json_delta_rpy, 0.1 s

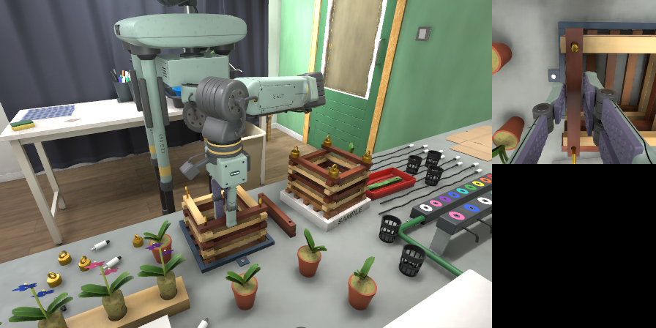R 668 -117 112, 0 0 -100, -100 0 0, 20. Base. Camera 1097 -297 471, -79 41 -46, 47 88 -1

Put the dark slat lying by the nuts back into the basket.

{"arm": {"grip": 0.25}}
